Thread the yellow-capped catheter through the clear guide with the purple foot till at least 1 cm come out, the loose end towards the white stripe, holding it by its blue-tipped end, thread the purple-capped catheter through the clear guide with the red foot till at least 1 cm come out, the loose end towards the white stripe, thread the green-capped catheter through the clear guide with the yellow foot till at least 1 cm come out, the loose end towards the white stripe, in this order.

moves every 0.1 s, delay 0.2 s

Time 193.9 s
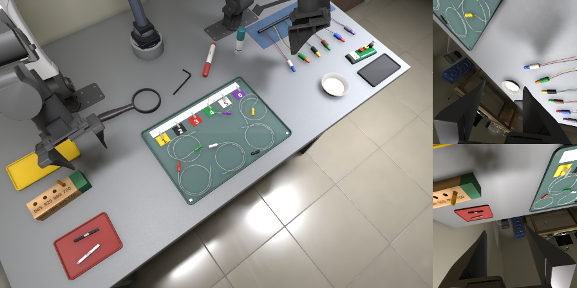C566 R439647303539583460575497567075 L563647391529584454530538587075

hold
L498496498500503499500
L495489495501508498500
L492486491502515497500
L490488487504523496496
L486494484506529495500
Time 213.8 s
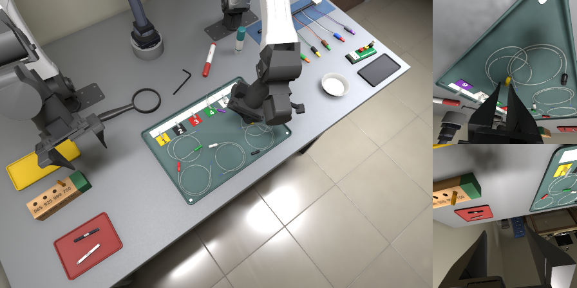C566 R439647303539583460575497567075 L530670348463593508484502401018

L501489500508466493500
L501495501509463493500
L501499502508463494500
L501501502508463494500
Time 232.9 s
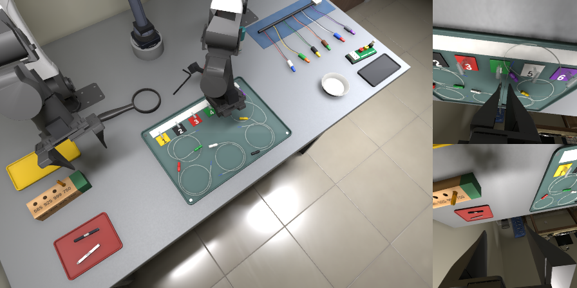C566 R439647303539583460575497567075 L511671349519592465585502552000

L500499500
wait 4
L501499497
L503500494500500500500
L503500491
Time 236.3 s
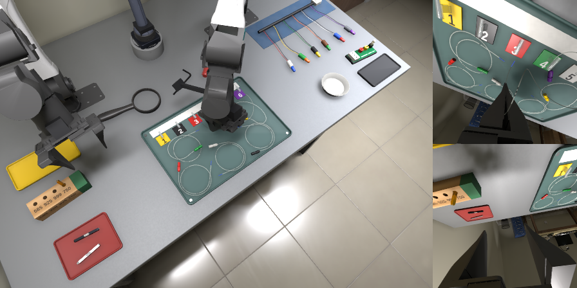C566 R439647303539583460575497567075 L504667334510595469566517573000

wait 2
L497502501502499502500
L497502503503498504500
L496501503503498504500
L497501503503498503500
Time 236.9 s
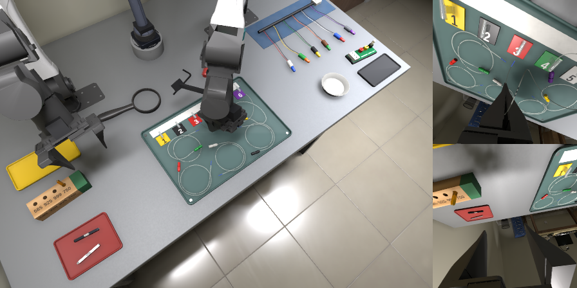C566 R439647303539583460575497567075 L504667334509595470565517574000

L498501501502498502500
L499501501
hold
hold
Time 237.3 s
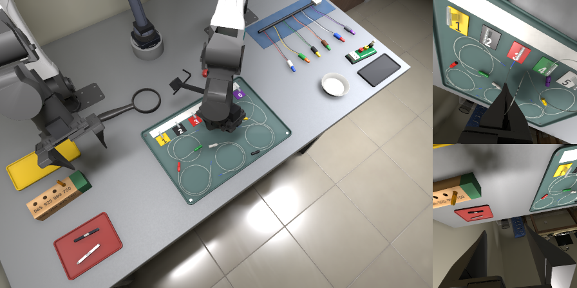C566 R439647303539583460575497567075 L503667335506596474563517576000

hold
L501500501500500501500
L501499501499500501500
L500499502
L498498502
L498497502
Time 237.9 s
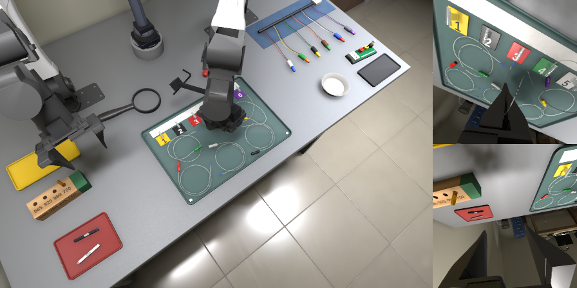C566 R439647303539583460575497567075 L503668336505596473563518576000

L498497502
L497498503
L495499504
L494499506
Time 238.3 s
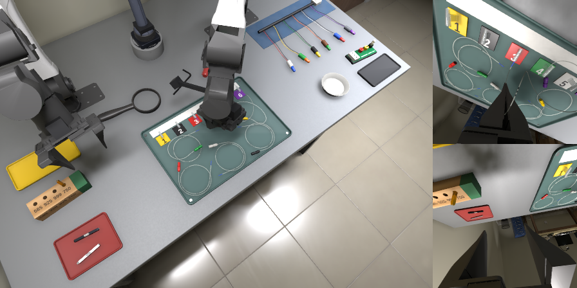C566 R439647303539583460575497567075 L502667337505596473562518576000

L493499507501501501500
L493500507502503503500
L494502506504504505500
L492503506506506507500
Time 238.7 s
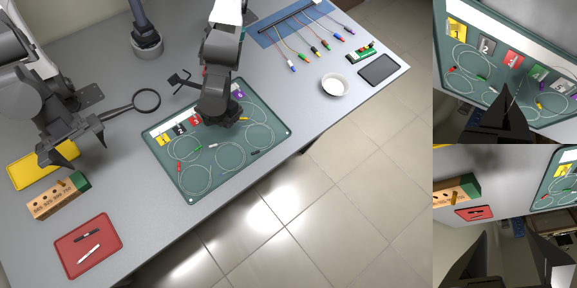C566 R439647303539583460575497567075 L500668339503597475563517575000

L491504505507507508500
L493504505507507508500
L494504505507506507500
L495503505506505506500
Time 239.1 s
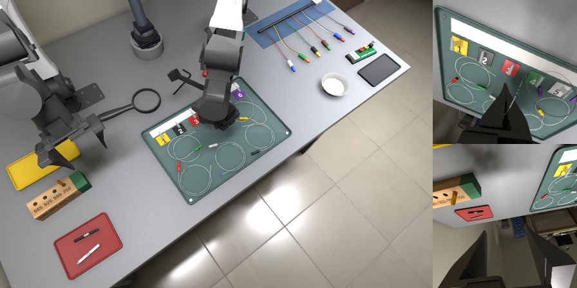C566 R439647303539583460575497567075 L497669342492598483568518571000

L495502504505504505500
L497501503503502504500
L499501500502501502500
L500501500
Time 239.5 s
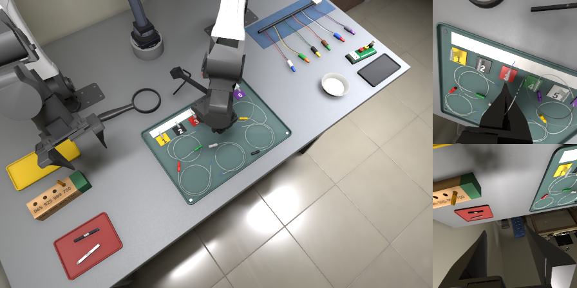C566 R439647303539583460575497567075 L495669343485598491571517569000

L500502500
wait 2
L500502501501500500524
L500502501501500500530
L502500499
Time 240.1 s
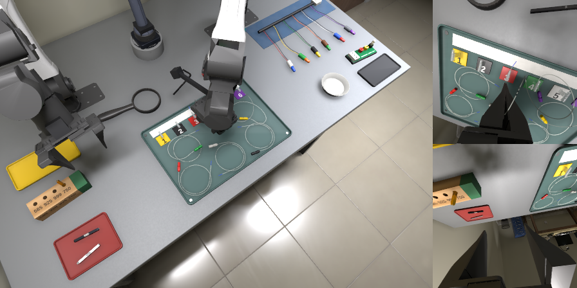C566 R439647303539583460575497567075 L495669343484598491571517568000

L502499498
hold
hold
L501501499
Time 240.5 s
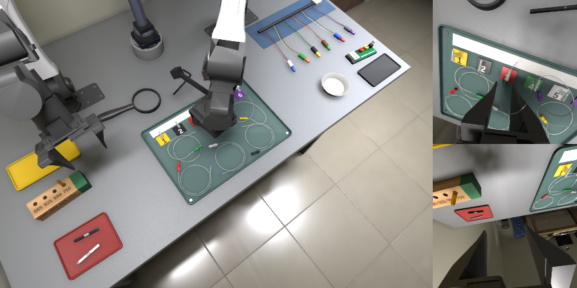C566 R439647303539583460575497567075 L495669343484598492571517569030

hold
L501500499
L504496497
R500499500501501500500 L507490493
R505496503504504499500 L510480490
R511493507507508497500 L513469489
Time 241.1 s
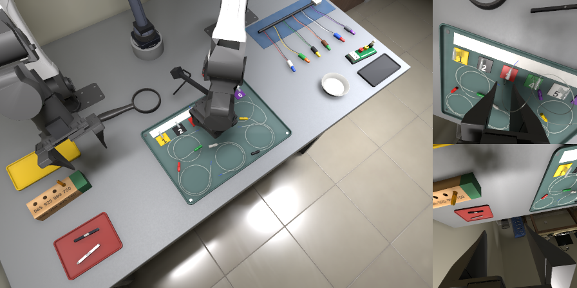C566 R439647303539583460575497566075 L496667342484598492571517569030

R518491511512514495500 L518459492500501499500
R525491516516519495482 L525454497498501497500
R531494519520523496500 L533459510496502494500
R534497521522527497481 L540468522494503492500
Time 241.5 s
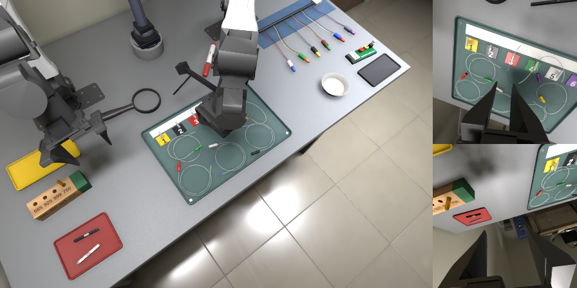C566 R445644306538586465583486555071 L502654338486599491571517568030

R536501522523530498500 L543478532493504490500
R537506523522532501484 L542487537492504490500
R537514523521532504500 L538495542492504490500
R537522523520532507488 L536499547492504490500
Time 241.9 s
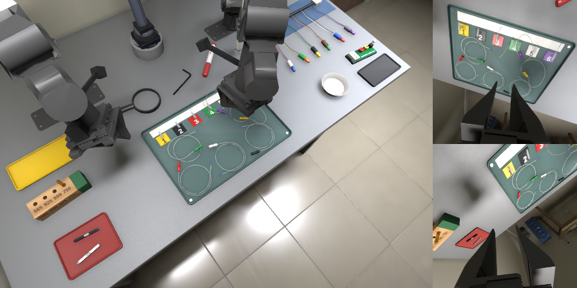C566 R458643314532592479594470514030 L518643346496598483576514564030

R537530523517533510500 L535502549493504489500
R536534524514533512500 L534504549493504489500
R534531523511531511500 L533504549493504490500
R530525519508527510500 L531503549493504491500
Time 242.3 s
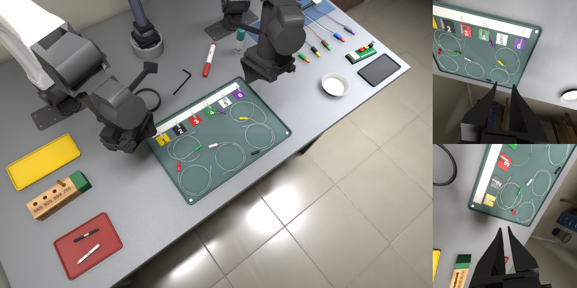C566 R473652323516598494592482465013 L534642363508595471581510558030

R525519515504522508500 L529503544494504491500
R520516512502518506500 L526504538494504492500
R513512508501512504500 L520504529495503494500
R509509505501508503500 L515502523496503495500
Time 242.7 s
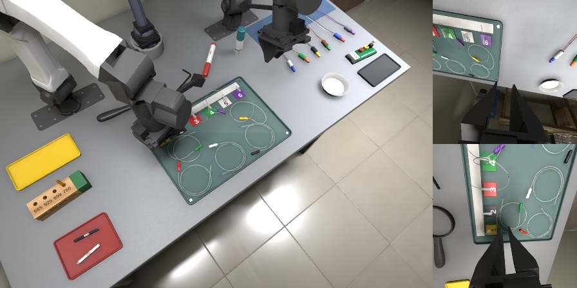C566 R484662329503600501575498434013 L547643381519590461584505553030

R506505503 L511501516497502496500
R504502501500502501500 L507500511
R502501500 L504500506
L502500503
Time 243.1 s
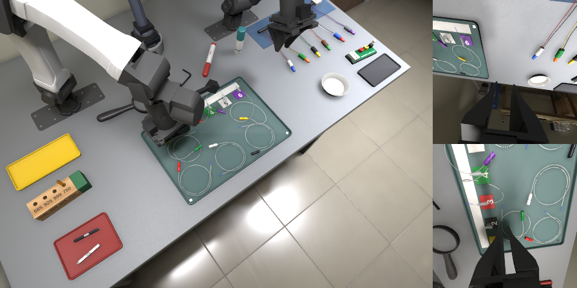C566 R487665331500600502568502427013 L553644389523587456586503550030

hold
hold
hold
R496505499500500503497
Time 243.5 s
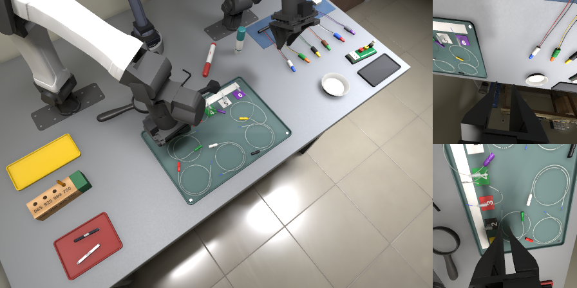C566 R487665331500600502568502426013 L554644390523587456586503550030

R492509498500500505500
R490513499500500506500
R490515498500500506500
R490515498501501507500
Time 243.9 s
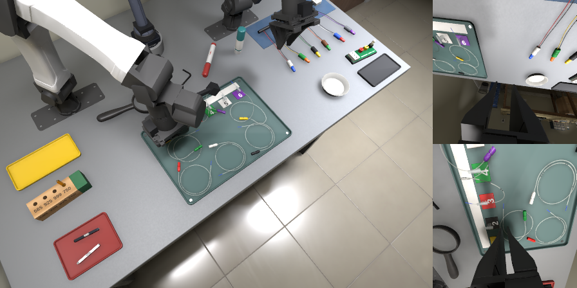C566 R485667331495600502568505426010 L554644390523587456586503551030

R491513497501501506500
R494512498
R498511498
R500509499
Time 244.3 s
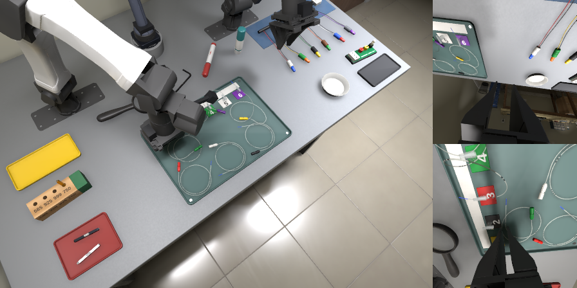C566 R482672330488599504566510426010 L554644390523587456586503550030

R500506498
R499504498
hold
hold
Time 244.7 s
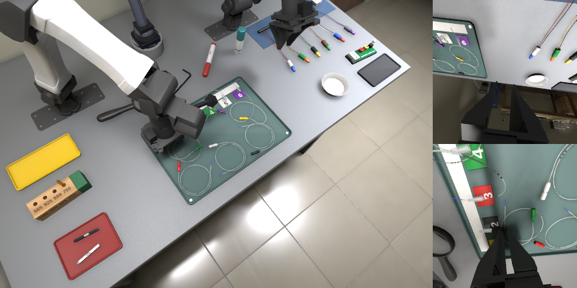C566 R482674330488599504566510426010 L554644390523587456586503550030

hold
R500503499499500501500
R500505498
R500505498499500501500
R501505500
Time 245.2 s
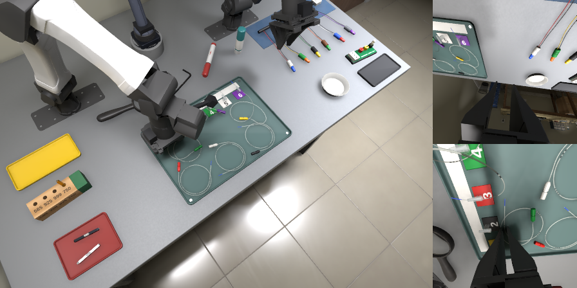C566 R482674330488599503566510426010 L554644390523587456586503550030

R500506499
R499507499
hold
hold
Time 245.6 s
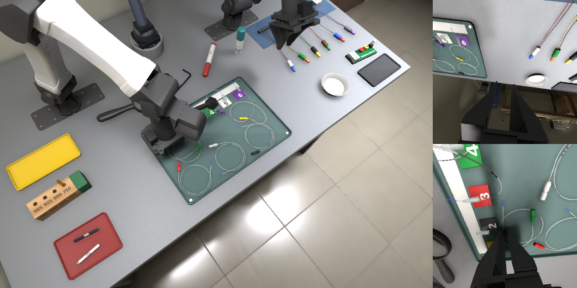C566 R482675329488599503566510426010 L554644390523587456586503551030

hold
R499507500500500500490
R499507500500500501500
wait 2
L500500501
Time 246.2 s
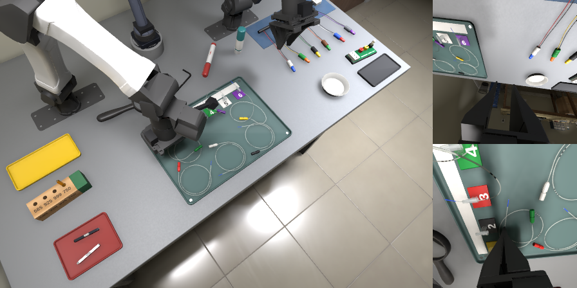C566 R483675329488599502566509426000 L554644390523587456586503551030

hold
hold
hold
R498500500500500501500
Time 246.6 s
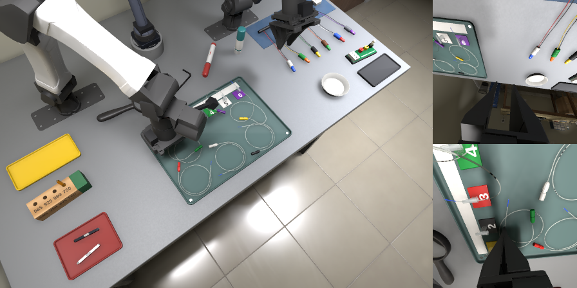C566 R483675329488599502566509426000 L554644390523587456586503551030

R498493499
R498489499
R499486498
R500487497
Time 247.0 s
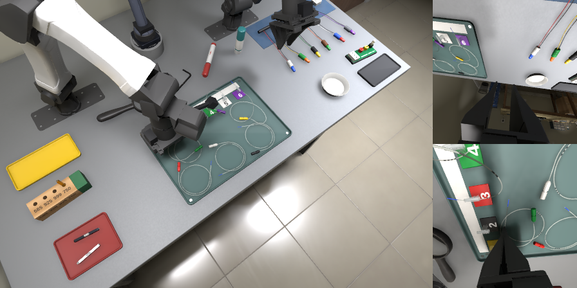C566 R482674329487599503566511426000 L554644390523587456586503551030

R500489496
R500493497
hold
hold
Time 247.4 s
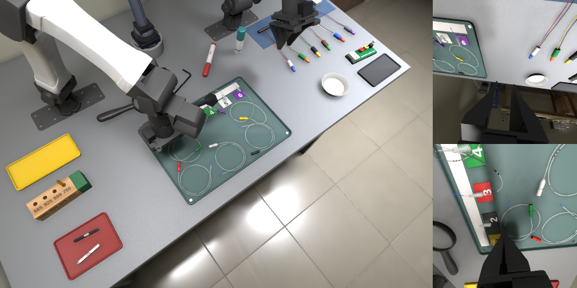C566 R481670329487599503566511426000 L554644390523587456586503551030

hold
hold
hold
hold
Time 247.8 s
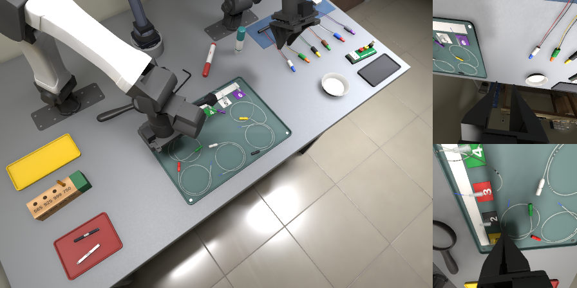C566 R481670329487599503566511426000 L554644390523587456586503551030

hold
hold
hold
R500498498500496500500
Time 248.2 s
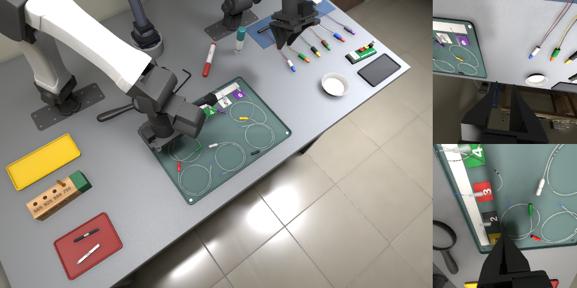C566 R481670329487599503566511426000 L554644390523587456586503551030

R500498496501492500500
R500497495502486500500
R500496494503480500500
R500495493503474500500
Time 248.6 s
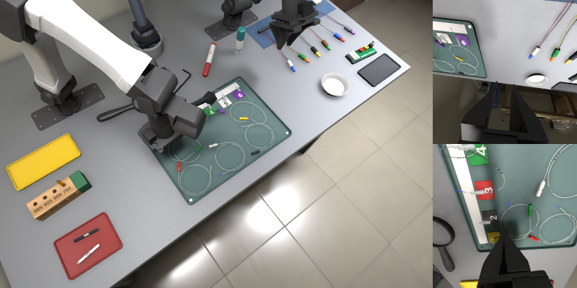C566 R482669328487599503573511433000 L554644390523587456586503551030

R499495492504471499500
R499496492504469499500
R500496492504468499500
R501497493505468499500
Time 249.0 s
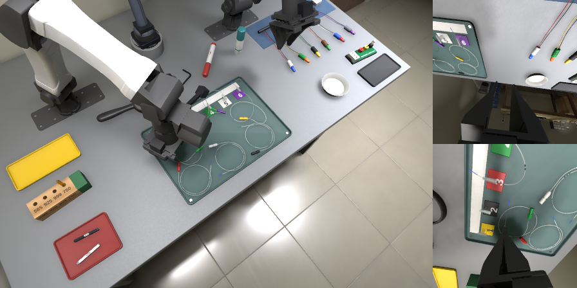C566 R481667325487599503593513466000 L554644390523587456586503551030

R500498492505468498500
R500499492505468498500
R500499491504468498500
R500501491504468499500
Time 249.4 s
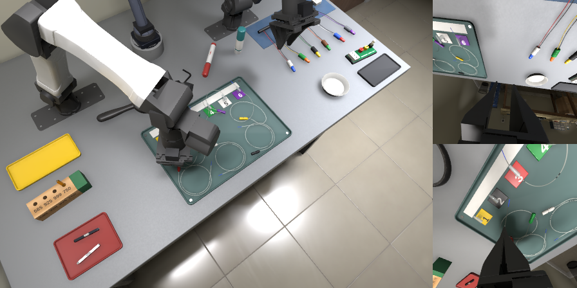C566 R481666322488599504599511511000 L554644390523587456586503551030

R500503491504468499500
R500504490504469499500
R500504490504469499500
R500505490504471498500
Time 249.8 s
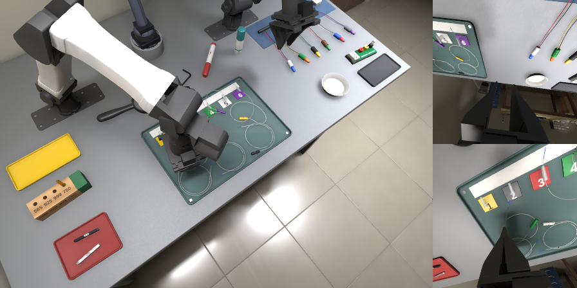C566 R481666319488599504585508553000 L554644390523587456586503551030

R501506491503474498500
R502506494503479499500
R501506495502485499500
R501505497501489499500
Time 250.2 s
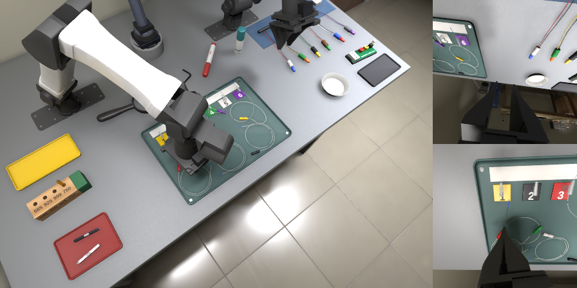C566 R481668316488599504561504579000 L554644390523587456586503551030

R501503499501493500500
R501502500501496500500
hold
hold
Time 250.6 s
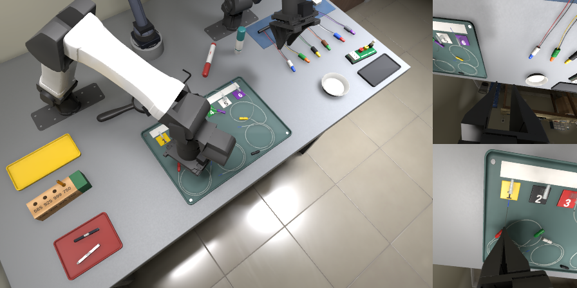C566 R481669315489599504552502585000 L554644390523587456586503551030

hold
hold
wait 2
R500500502499500498500
R499500502497501496500
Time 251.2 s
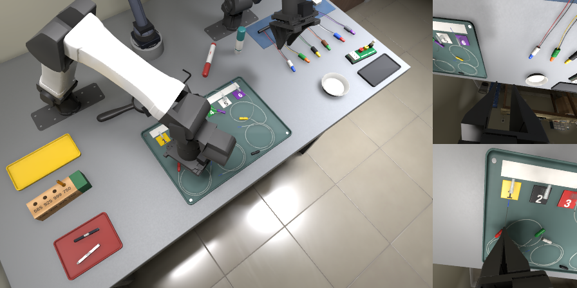C566 R481669314489599504552502586000 L554644390523587456586503551030

R499499502497501495500
R500498502497501495500
hold
R499498501498500498500
